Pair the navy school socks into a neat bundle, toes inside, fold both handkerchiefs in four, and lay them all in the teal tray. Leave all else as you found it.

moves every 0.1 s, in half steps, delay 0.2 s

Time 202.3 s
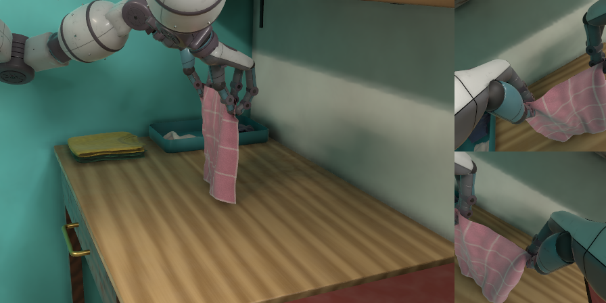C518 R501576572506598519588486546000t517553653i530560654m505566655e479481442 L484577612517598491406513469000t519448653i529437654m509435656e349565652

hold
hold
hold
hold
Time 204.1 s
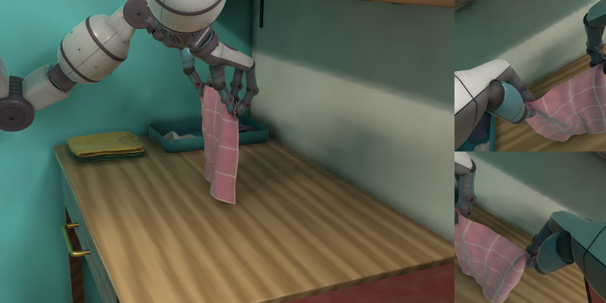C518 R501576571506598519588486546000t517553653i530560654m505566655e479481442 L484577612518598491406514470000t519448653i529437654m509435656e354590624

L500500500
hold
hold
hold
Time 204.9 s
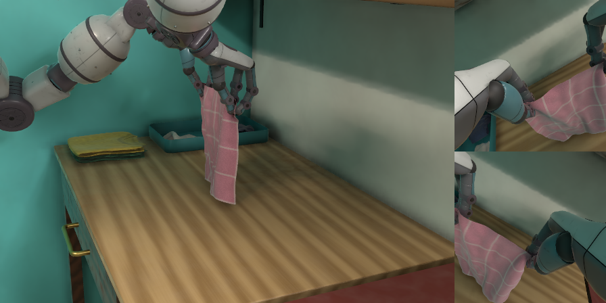C518 R501576572506598519588486546000t517553653i530560654m505566655e479481442 L484577612518598491406514470000t519448653i529437654m509435656e354590624

R474516489e501506496 L476518490
R450534479499500497500e501520492 L452536479
R433548473e502536488 L436550472503498499500
R435542474499502496500e499538489 L437542474
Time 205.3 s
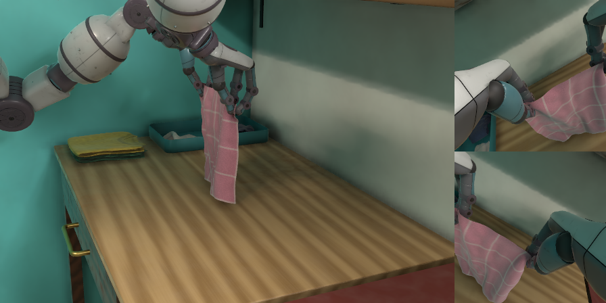C518 R501576572506598519588486546000t517553653i530560654m505566655e479481442 L484577612518598491406514470000t519448653i529437654m509435656e353590624

R438548472e501540492 L439550473503498499500
R439554475501502498500e501544496 L443554476
R441556476501500498500e501546496 L443556474503500499500
R441552476499500496500e498546499 L444552477
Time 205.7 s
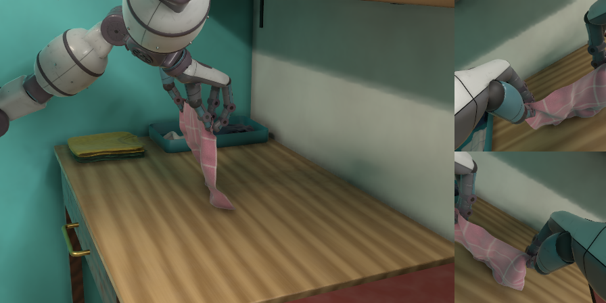C518 R487586566508598519588484545000t517553653i530560654m505566655e479489440 L470587607519598493406516469000t519448653i529437654m509435656e337595620

R439550475e497546501 L443552474501498498500
R437552474499502497500e499548504 L443552474501498498500
R437554474e499552504 L441556474503498499500
R439550475499502497500e496552505 L443552476
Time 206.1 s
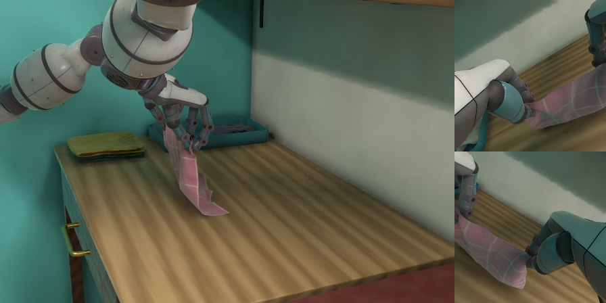C518 R475596561510598519588482545000t517553653i530560654m505566655e479498439 L459598602520598494407517468000t519448653i529437654m509435656e321598615

R439548475e494550504 L441550474503500499500
R437548474499500497500e494550506 L439548473
R434546471501500498500e493552508 L436548472501498498500
R437538474501500496500e493548508 L441540476501498498500
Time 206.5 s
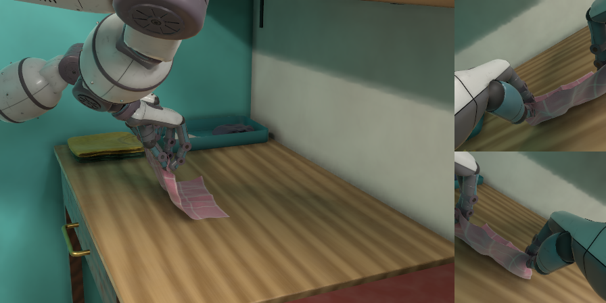C518 R463606555512598518588481543000t517553653i530560654m505566655e478508440 L447608597521598496407519467000t519448653i529437654m509435656e304599609

R460524482 L462526483
R483508494 L485510493
R500502500
hold
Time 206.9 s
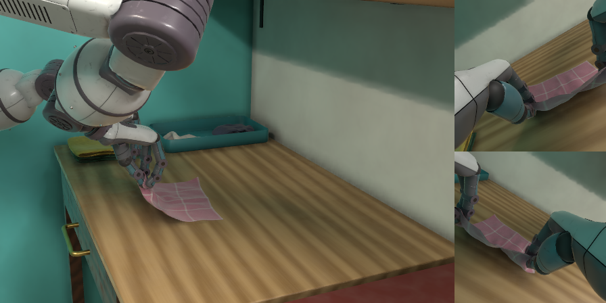C518 R451614550514597519588479543000t517553653i530560654m505566655e477518441 L436616592523597497408520467000t519448653i529437654m509435656e289598603

hold
hold
hold
hold
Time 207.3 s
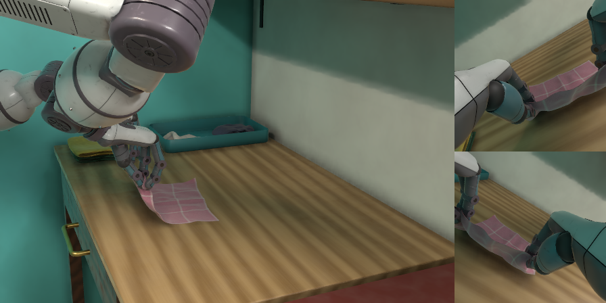C518 R452614551514597519588479543000t517553653i530560654m505566655e477518441 L436617592522597497408520467000t519448653i529437654m509435656e289598603

hold
hold
R524498504494502511500 L523498506498502512500
R545496509488504521500e508456494 L547496512494504523500
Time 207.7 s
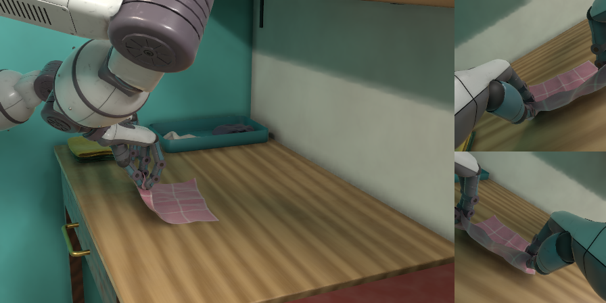C518 R451614550514597519588479543000t517553653i530560654m505566655e477518441 L436617592522597497408520467000t519448653i529437654m509435656e289598603

R565498514486506529500e508442496 L566496516494504530500
R563506513487506532500e508448501 L566506516493504532500
R561508512488506530500e507456504 L563510515492506531500
R556512510488506530500e507462511 L559512514492506531500
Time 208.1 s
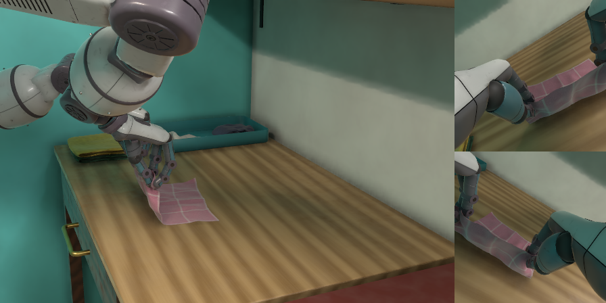C518 R456613551506599514590489542000t517553652i530560654m505566655e478511441 L441616593513599494406511468000t519448653i529437654m509435656e304600608

R556516510488504530500e504468518 L559514514492506531500
R553522512488504530500e504474525 L559520514492506531500
R551528511488506530500e504484531 L557526513492504531500
R549532510488506528500e505494535 L555530512492504531500
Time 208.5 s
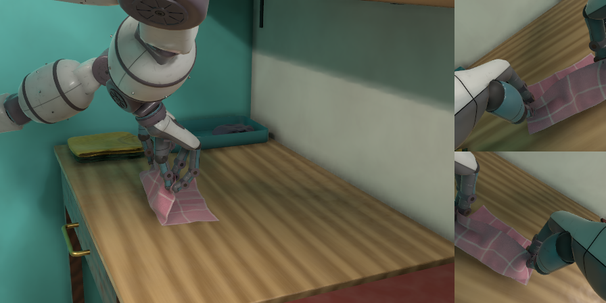C518 R467616553485599505592512538000t517554652i530560654m505566655e479504443 L453618596492599489405489471000t519448653i529437654m509435656e329599614

R548534508488506528500e504502537 L551534511492504531500
R544540507488504528500 L547538510492506529500
R540542507488506528500 L543542510492506529500
R532544507489506526500t509535483 L537544508493504527500t507464483i499523489
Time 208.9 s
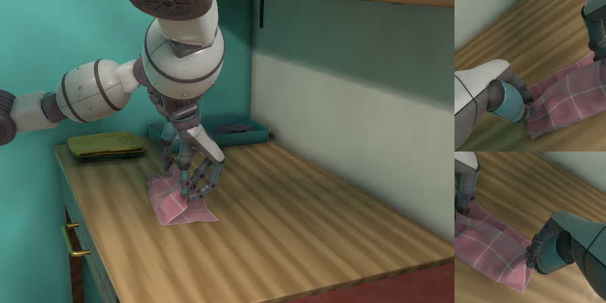C518 R477623555463593497587536533000t517554652i530561654m505566655e480502450 L464625598467593483410464477000t519448653i529437654m509435656e349597614

R521528505492504518500t507523489i498486493m501493495 L526528505496502518500t505475489i500514493m498510494
R513508505t505501497i500506500m501504498 L514508503t503498497i500497498m498496497
R506494502t505484501i500516500m500512500 L506494502500500500500t502513500i499483501m498487498
R502494501t506482502i501518501m500512501 L504494501t502517501i499485500m498486499
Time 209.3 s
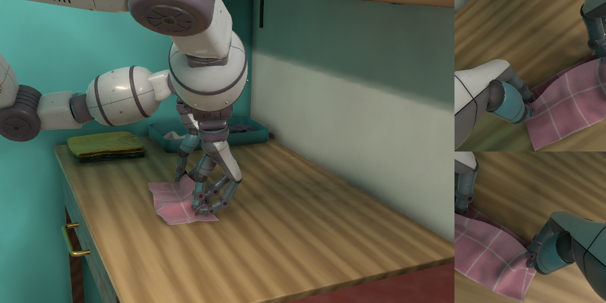C518 R483630556448585492581552527000t517554652i530561654m505566655e480508456 L470632599451585480417447481000t519448653i530437654m509435656e364594613

R504496501t504483502i500515500m500509501 L506496502t501516502i500488501
R508496501t501494501i500505500m500503500 L508496503t500506501i500497500m499497500
R508498501t499500500 L508498503
R508496503t499500500i500500501m500501500e501492504 L508496503t500501500m500499500
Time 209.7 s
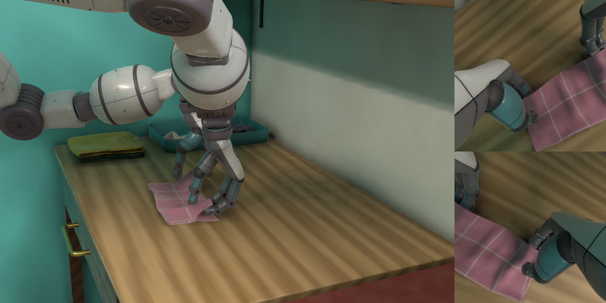C518 R484629557447584491580553527022t522537653i530579655m506579655e480508457 L472631600450584480418446482022t521463653i530420654m506421654e366593613

R517490506t499497500i500503500m500504500e501490509 L518490504t500503500i500497500m500496500
R531486508 L531486508
R539486511m500502500 L539486511
R539488511 L539488511
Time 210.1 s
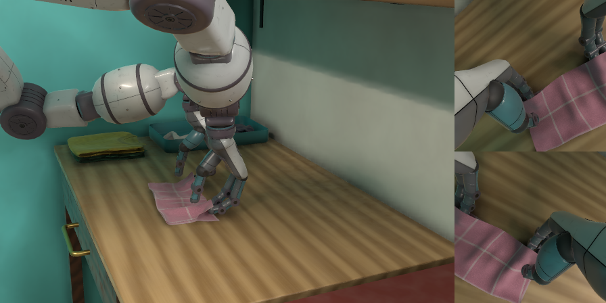C518 R487628558447584491580553527026t521535653i530581655m506581654e480507458 L474630600450584480418446482026t521465653i530419655m505419654e368592613

R525492506 L525490506
hold
hold
R498498499
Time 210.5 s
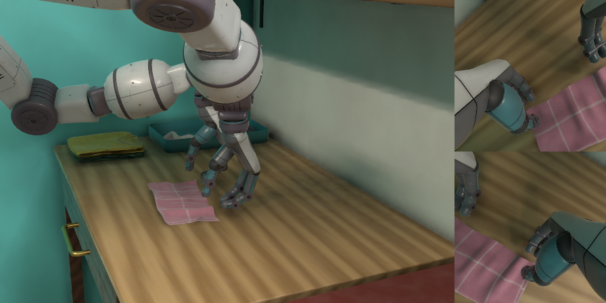C518 R494626559447584491580554527030t521533653i530583655m506583654e480507459 L481628602450584480418446482030t521467653i530417655m505416654e375589613

hold
hold
hold
R502502501 L500502500
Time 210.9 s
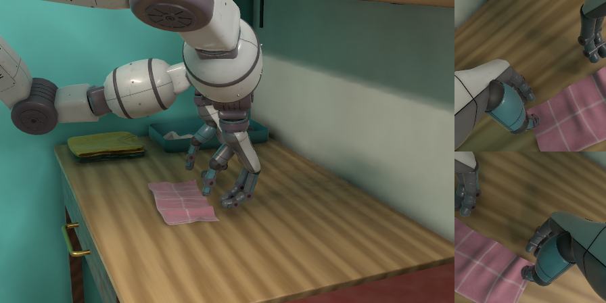C518 R493626559447584491580553527030t521533653i530583655m506583654e480507459 L481628602450584480418447482030t521467653i530417655m505416654e375589613

hold
hold
hold
R501470471505492487500t500499500i500501500m500501500 L501488498496514501500t500501500i500499500m500499500
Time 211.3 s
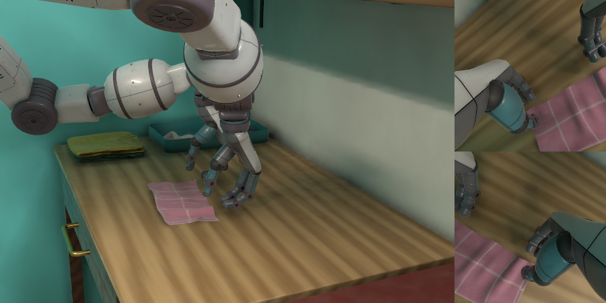C518 R494626559447584491580553527030t521533653i530583655m506583654e480507459 L481628602450584480418447482030t521467653i530417655m505416654e375589613

R503444442508484475500t500495500i500504500m500505500e503434423 L499476496491530501500t500505500i500496500m500496500
R501430416512480470500t500492500i500508500m500508500e498422394 L499464491490538499500t500508500i500492500m500493500
R489444408512480472500t501490500i500510500m500510500 L495468484488538498500t500510500i500490500m500490500
R479462400510480472500t501489500i500511500m500510500 L489478482486536497500t500511500i500489500m501489500
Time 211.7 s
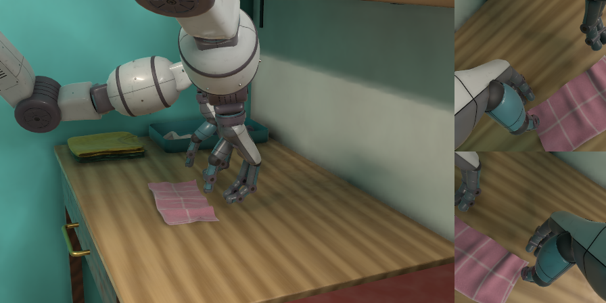C518 R495619553457590491584543534036t521530653i530586655m506587654e480501452 L481625602448584483416446494036t521470653i530414655m505414654e376588614

R479468400510478470500t500491500i500508500m500508500 L492476480485536495500t500509500i500492500m501492500
R475476399510478470500t500495500e462490369 L489480477486536491500
R470482397510478472500e455500366 L486484474487534489500
R468484396510480472500e445510363 L484488471490534486500
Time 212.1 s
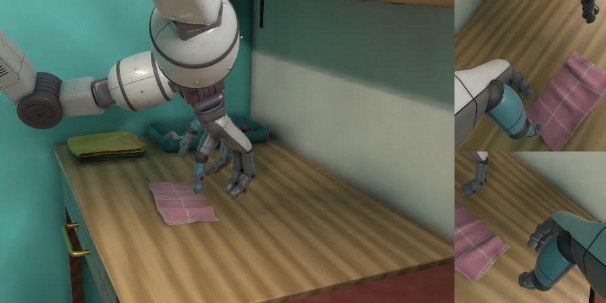C518 R492611533479597494585522549060t521518653i530598655m506598655e477493428 L479620598447584490416450521060t521482653i530402655m506402654e377586616

R468492401509482473500e439522369 L483492469491534484500
R478498435506488483500 L484496467492532480500
R492498474 L483496469491530478500
R500504500500498500500 L482504473493530477500
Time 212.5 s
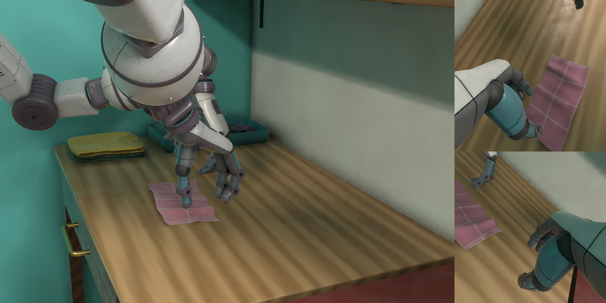C518 R488609516497600498580504559062t521517653i530599655m506599655e466494401 L476618593453588495419459541062t521483653i530401655m506401654e374587617

L481506475493530477500
L482504471496528475500
L479504468498528474500
L479504468499528472500
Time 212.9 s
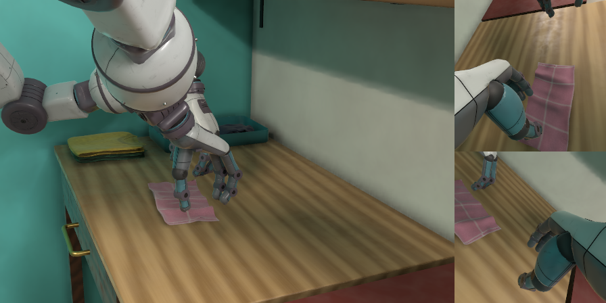C518 R487609513500600500579500562062t521517653i530599655m506599655e464495396 L473618587470595500425476562062t521483653i530401655m506401654e367590618

R501500498 L479508470501528473500
L480510472501526473500
L482510473501526471500
L482512471503528472500
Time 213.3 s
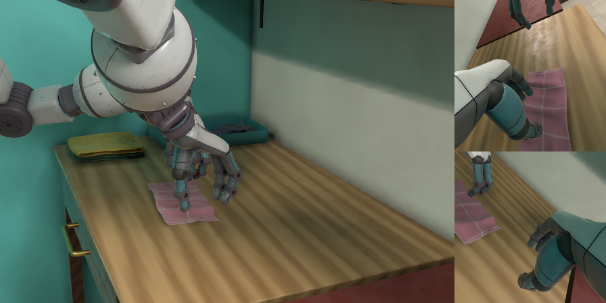C518 R487609512500600500579500562062t521517653i530599655m506599655e464495396 L470619581489599504435489575062t521483653i530401655m506401654e358593618

L482512473503526473500e457510496
L487508481501516484500
L494504492500506494500
hold
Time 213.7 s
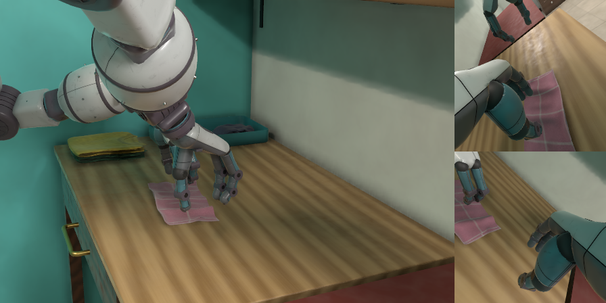C518 R487609512500600500579500562062t521517653i530599655m506599655e464495396 L467622576509599506448499586062t521483653i530401655m506401654e348595619

hold
hold
L499518504498514506500
L497538508495528513500
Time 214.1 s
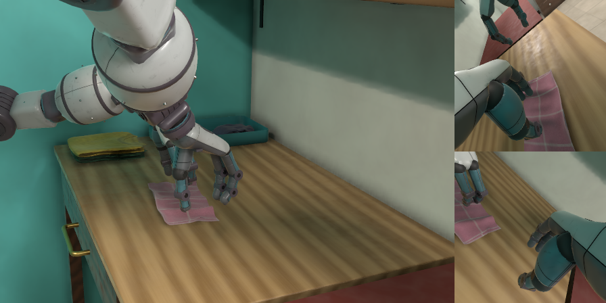C518 R487609512500600500579500562062t521517653i530599655m506599655e464495396 L467622575510599507449499586062t521483653i530401655m506401654e347595618

L499550508492536516500
L502548505492534516500
L501536503494522511500
L501524503
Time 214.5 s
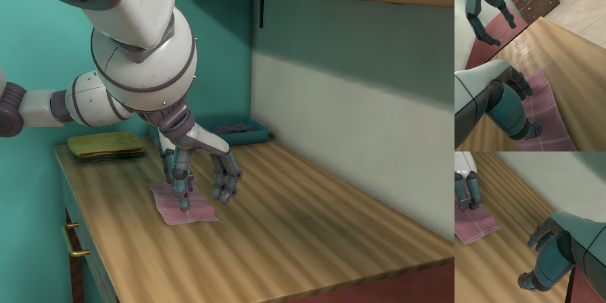C518 R487609512500600500579500562062t521517653i530599655m506599655e464495396 L467628576504600503463499593062t521483653i530401655m506401654e351593620

L498516499
L498516499
L500516500
L502516501
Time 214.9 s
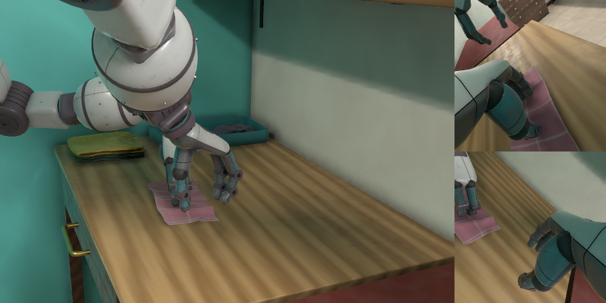C518 R487609512500600500579500562062t521517653i530599655m506599655e464495396 L467634576500600500472500596062t521483653i530401655m506401654e355592620

L501514503
L499514502m499499500
hold
hold
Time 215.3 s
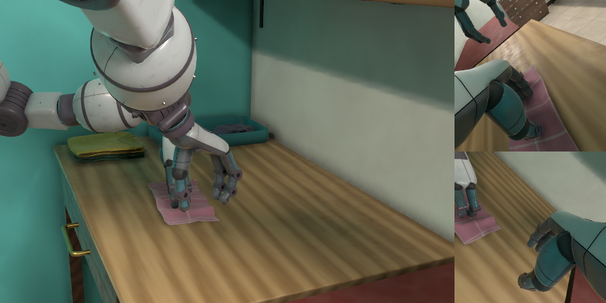C518 R487609512500600500579500562062t521517653i530599655m506599655e464495397 L467635576500600500472500596062t521484653i530401655m506401654e355593619

Lt500499500i500499500m500499501
L500512500t500496500i500503500m500503501
L501512498t500495500i500505500m500504500
L501512496m500505500
Lt500495500i500505500m500505500
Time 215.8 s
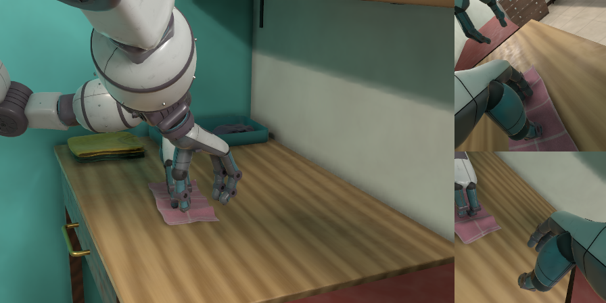C518 R487609512500600500579500562062t521517653i530599655m506599655e464495397 L467635576500600500472500596061t521483653i530402654m506402654e355593619

L501510498i500505500m500504500
Lt501495500m500504500
Lt501495500i500505500m500504500
L500510500t501495500m500504500
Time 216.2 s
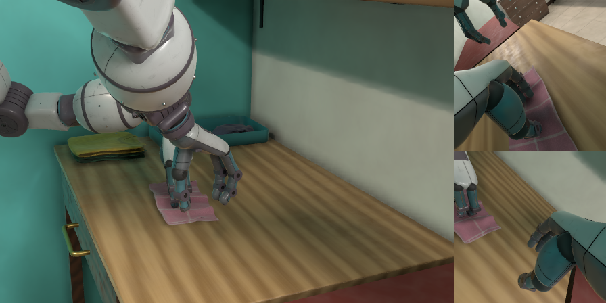C518 R487609512500600500579500562062t521517653i530599655m506599655e464495396 L467635575500600500472500596055t521482653i530406654m506407654e355593619

Lt500495500i500505500m500504500
L501510498t500495500i500505500m500504500
Lt500494500i500505500m500504500
Lt500494500i500505500m500504500
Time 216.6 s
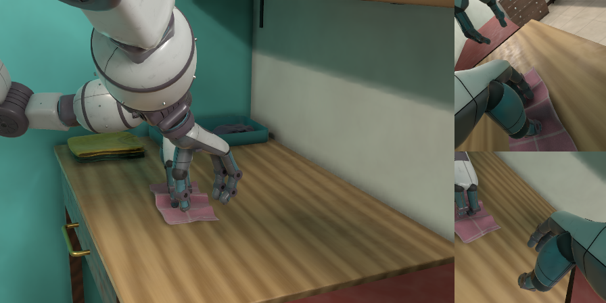C518 R487609512500600500579500562062t521517653i530599655m506599655e464495396 L467635575500600500472500596047t521478653i530410655m506413654e355593619

L500510500t500494500i500505500m500504500
L501510498t501494500i500505500m500504500
Lt501493499i500505500m500504500
Lt501493499i500505500m500504500
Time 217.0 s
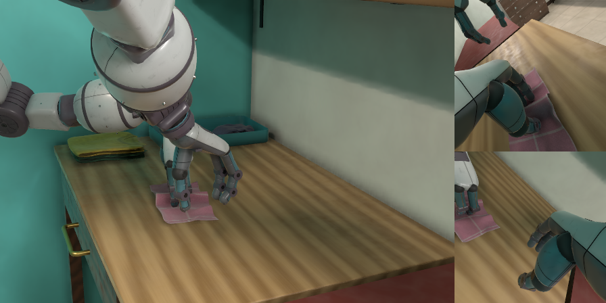C518 R487609512500600500579500562062t521517653i530599655m506599655e464495396 L467635574500600500472500596039t521475654i530414655m506417654e356593619

L500510500t500494500i500505500m500504500
L500508500t500496500i500505500m500504500
Lt500496500i500506500m500505500
L498508499t500495500i500506500m500505500
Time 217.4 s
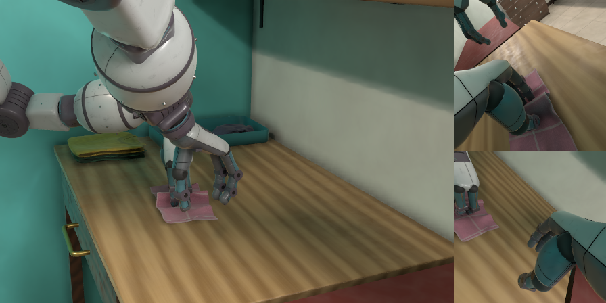C518 R487609512500600500579500562062t521517653i530599655m506599655e464495396 L468635573500600500472500596026t522468653i530420655m506423654e356593618

L499508497t500495500i500506500m500505500
Lt500495500i500506500m500505500
Lt500494500i500506500m500505500
L500508500t500494500i500506500m500505500
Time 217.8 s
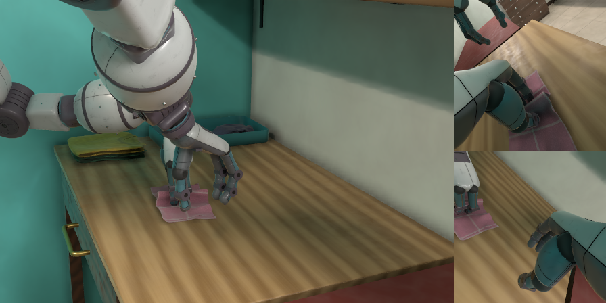C518 R487609512500600500579500562062t521517653i530599655m506599655e464495396 L468635573500600500472500596015t521464653i530427655m506429654e356593618

Lt500494500i500507500m500505500
Lt500494500i500507500m500505500
Lt500493500i500507499m500505500
Lt500493500
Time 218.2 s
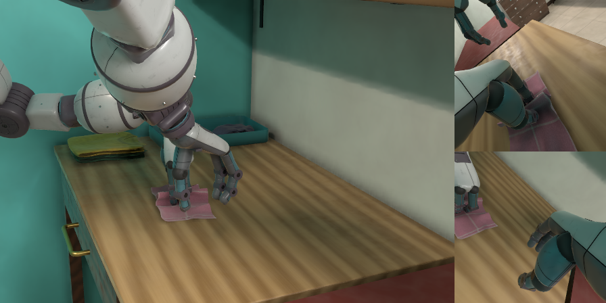C518 R487609512500600500579500562062t521517653i530599655m506599655e464495396 L468635573500600500472500596003t522458654i530434656m506435655e356593618

Lt500489497i500509497m500503498
Lt502475491i499518493m501508496
Lt504462483i498526488m501513493
Lt505459481i498527487m501515493
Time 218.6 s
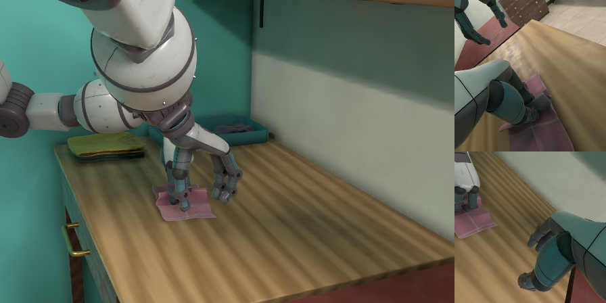C518 R487609512500600500579500562062t521517653i530599655m506599655e464495396 L468635573500600500472500596000t522456655i530436655m506437655e356593618

hold
Lm502513493
hold
hold
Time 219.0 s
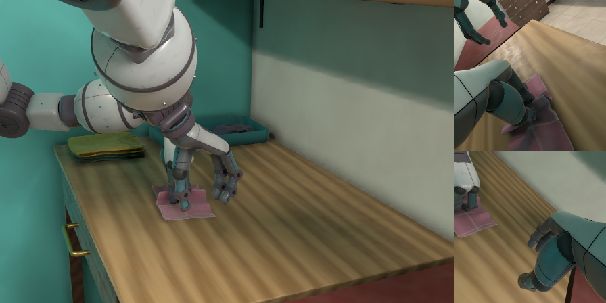C518 R487609512500600500579500562062t521517653i530599655m506599655e464495396 L468635573500600500472500596000t522456654i530437655m506439655e356593618

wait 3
L498500499
L498490499
L499472502
L499454502
L500448500e511492506
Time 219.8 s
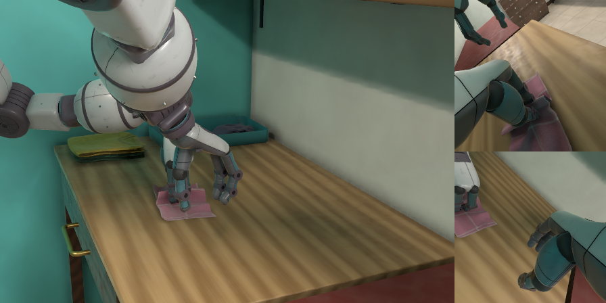C518 R487609512500600500579500562062t521517653i530599655m506599655e464495396 L468635573500600500472500596000t522455654i530437655m506439655e356593618

L498452499e511494504
L500468500
hold
hold
